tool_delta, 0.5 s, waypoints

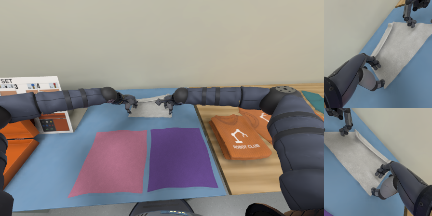R 40 496 467, 0 100 2, -30 -2 95, 39, tips 15 20 124, 24 74 125, 6 73 125, -10 40 66, -21 39 60. L -187 496 471, 1 100 1, -34 2 -94, 38, tips 15 -20 124, 24 -74 125, 6 -74 125, -10 -40 67, -21 -39 59. Base. Head -3 46. Camera 530, 0 72 70, 100 0 0

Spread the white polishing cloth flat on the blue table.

R500499520500500500501t500500500i500501500m500500500r499500500l500501500 L500500520500500501499t499500500i500500500m500500500r500500500l500500500 B500500500
